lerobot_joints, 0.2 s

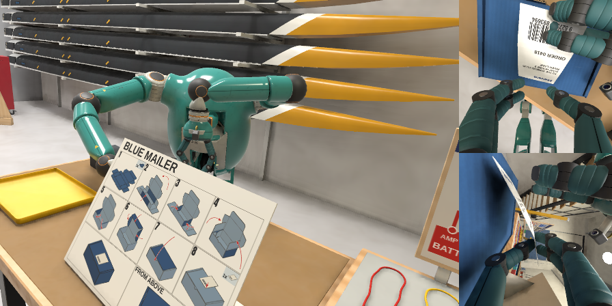R joints 91 54 -88 78 30 45 34, 594 8 138, 14 99 6, -25 -2 97, 0, tips 0 -8 145, 12 5 147, -12 7 146. L joints 121 44 -84 93 -80 85 -15, 506 30 134, 3 2 -100, 1 -100 -2, 34, tips 0 26 145, 12 -25 147, -12 -25 147. Torso joints 401. Base. Camera 1397 161 465, -96 -3 -29, -7 99 10
{"right_j1.pos": 91.5, "right_j2.pos": 53.8, "right_j3.pos": -87.7, "right_j4.pos": 78.0, "right_j5.pos": 30.4, "right_j6.pos": 45.4, "right_j7.pos": 34.0, "right_grip.pos": 0, "right_thumb_x.pos": 0.0, "right_thumb_y.pos": -7.5, "right_thumb_z.pos": 144.9, "right_index_x.pos": 11.5, "right_index_y.pos": 5.2, "right_index_z.pos": 146.6, "right_middle_x.pos": -11.5, "right_middle_y.pos": 7.2, "right_middle_z.pos": 146.1, "left_j1.pos": 121.3, "left_j2.pos": 44.3, "left_j3.pos": -84.0, "left_j4.pos": 93.5, "left_j5.pos": -80.3, "left_j6.pos": 84.8, "left_j7.pos": -14.6, "left_grip.pos": 27, "left_thumb_x.pos": 0.0, "left_thumb_y.pos": 26.2, "left_thumb_z.pos": 145.1, "left_index_x.pos": 11.5, "left_index_y.pos": -25.0, "left_index_z.pos": 146.9, "left_middle_x.pos": -11.5, "left_middle_y.pos": -25.4, "left_middle_z.pos": 147.2, "t1.pos": 400.7, "forward.pos": 0.0, "left.pos": 0.0, "turn_left.pos": 0.0}

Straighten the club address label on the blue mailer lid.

{"right_j1.pos": 91.3, "right_j2.pos": 53.8, "right_j3.pos": -87.6, "right_j4.pos": 78.2, "right_j5.pos": 30.5, "right_j6.pos": 45.3, "right_j7.pos": 33.8, "right_grip.pos": 0, "right_thumb_x.pos": 0.0, "right_thumb_y.pos": -1.8, "right_thumb_z.pos": 142.3, "right_index_x.pos": 11.5, "right_index_y.pos": 0.7, "right_index_z.pos": 144.6, "right_middle_x.pos": -11.5, "right_middle_y.pos": 3.3, "right_middle_z.pos": 145.0, "left_j1.pos": 119.7, "left_j2.pos": 42.0, "left_j3.pos": -84.2, "left_j4.pos": 87.5, "left_j5.pos": -78.5, "left_j6.pos": 85.5, "left_j7.pos": -14.9, "left_grip.pos": 28, "left_thumb_x.pos": 0.0, "left_thumb_y.pos": 26.9, "left_thumb_z.pos": 144.9, "left_index_x.pos": 11.5, "left_index_y.pos": -25.1, "left_index_z.pos": 147.1, "left_middle_x.pos": -11.5, "left_middle_y.pos": -25.5, "left_middle_z.pos": 147.3, "t1.pos": 400.7, "forward.pos": 0.0, "left.pos": 0.1, "turn_left.pos": 0.0}
